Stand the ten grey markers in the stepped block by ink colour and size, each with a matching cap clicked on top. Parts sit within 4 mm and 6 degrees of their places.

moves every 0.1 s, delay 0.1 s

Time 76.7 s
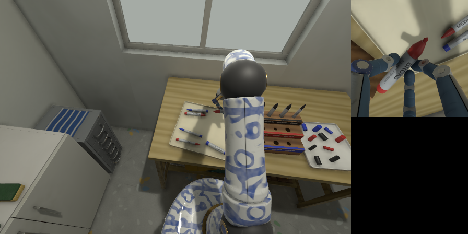C552 R566651381509599494475508597019t500473647i505508646m486508644e537555314

R515453494492483493500
R515454494492483493500
R515454494491483494500
R515455495491483495500
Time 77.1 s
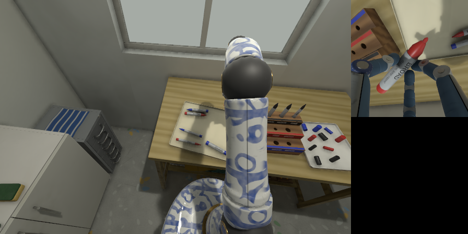C552 R573632378520597487454521586018t500473647i505508646m486508644e537552311

R515457495491483495500
R516461494490483495500
R515472494490483495500
R515482494490483495500
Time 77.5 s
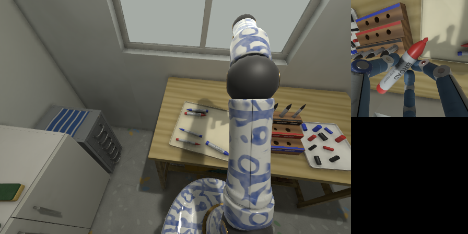C552 R579614376531593481436535569018t500473647i505508646m486508644e539551310

R515491494490483496500
R515497494489484496500
R515501495489484496500
R515501495489484497500
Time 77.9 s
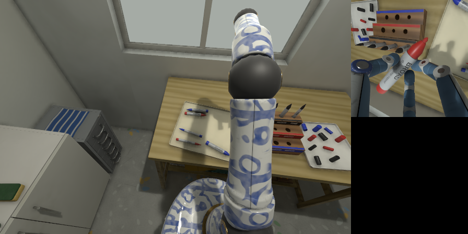C552 R586611373541588476425548545018t500473647i505508646m486508644e539551310

R516501494489484497500
R516501493488485497500
R515500494488485497500
R514500494488485497500
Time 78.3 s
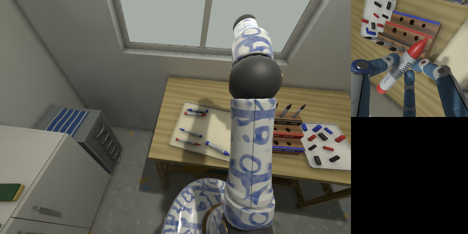C552 R592611370550582472419556519018t500473647i505508646m486508644e540551310

R515500494488485497500
R515500494488485497500
R515500494487485496500
R515500493487485496500
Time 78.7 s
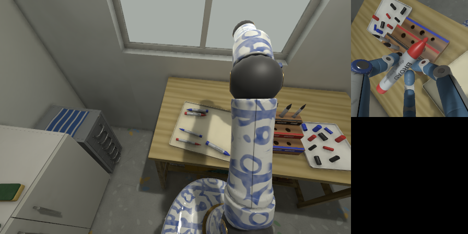C552 R599611367559575470420560491018t500473647i505508646m486508644e540551309

R515500494487486496500
R516500493487486496500
R515501494487486496500
R515501494486486496500
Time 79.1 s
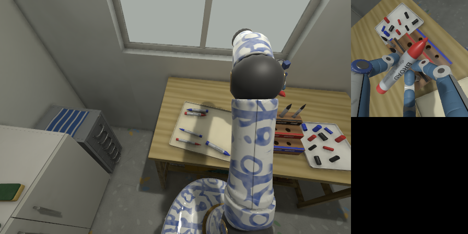C552 R606611364571564470430559460018t500473647i505508646m486508644e540550308

R515500494486487496500
R515500494486487496500
R515500493487487495500
R515500493487487495500
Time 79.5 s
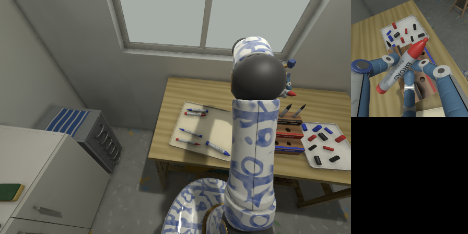C552 R612611362578555472441553439018t500473647i505508646m486508644e540549307

R515500493486487494500
R515501493486487494500
R515501493486487494500e495498497
R516500493487488494500
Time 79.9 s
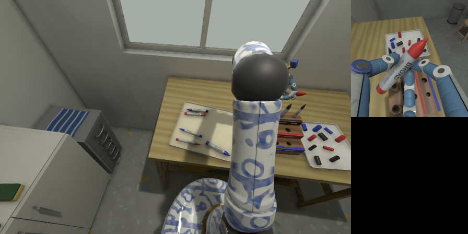C552 R619611359587544478458542420018t500473647i505508646m486508644e539547305

R515500494487488493500
R516500493487488492500
R515501493487487492500
R515503493487487492500
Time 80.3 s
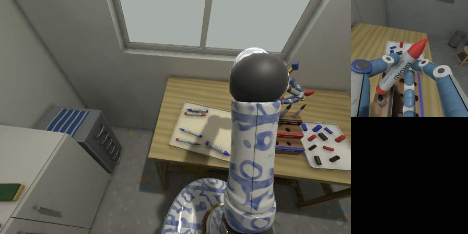C552 R625611357594531486477529407018t500473647i505508646m486508644e538546304

R515510493487487492500
R516518493488488491500
R516528493488488490500
R516536493488487490500
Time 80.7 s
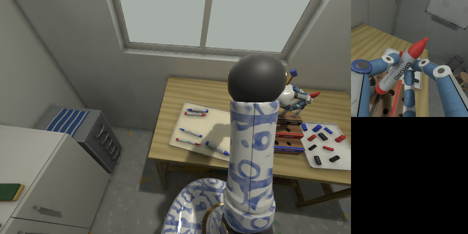C552 R632616354598518499497512401018t500473647i505508646m486508644e537550308

R516542493489487490500
R515544493490487490500
R512541495490487490500
R509535496491488491500
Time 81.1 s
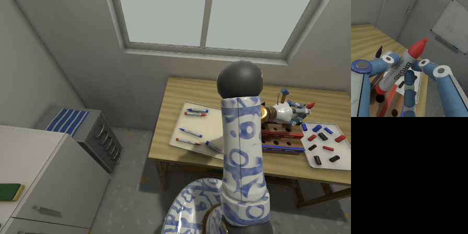C552 R638633352599505515515495401018t500473647i505508646m486508644e537564322

R506525497495492494500
R503515499498496497500
R500506499499499499500
R500502499
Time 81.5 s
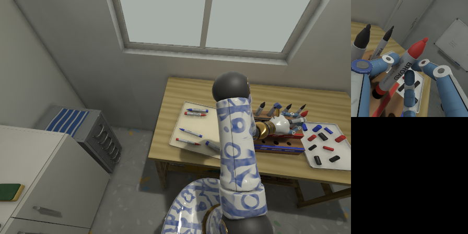C552 R640642351597499525524487404018t500473647i505508646m486508644e538574327

hold
hold
hold
R501501499502500501500
R502503498504500502500
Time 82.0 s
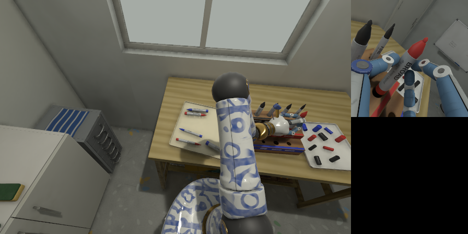C552 R640643351597499524524488404018t500473647i505508646m486508644e538574327

R503504497505500502500
R503504497504500501500
R503504497504500501500
R502505498504500502500
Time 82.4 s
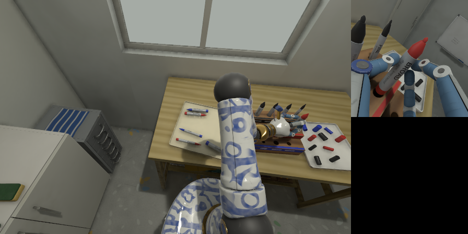C552 R642645349597500524524495403018t500473647i505508646m486508644e540575328

R501505499
R500505500
R500506500
R500506500
